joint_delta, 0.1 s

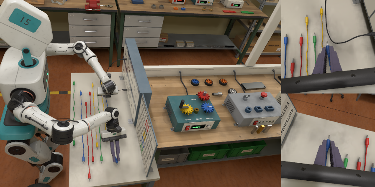R joints 110 48 -123 96 -106 91 -51, 507 -432 49, 8 -55 -83, -99 -12 -2, 12. L joints 104 -12 -121 59 -75 100 -25, 494 63 48, 0 56 -83, 100 3 2, 10. Torso joints 318. Base. Camera 353 -1101 1204, 23 69 -68, 97 -19 13

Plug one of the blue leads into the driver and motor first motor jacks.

R529514515554493495462488 L545530519593478472473490 B500500500
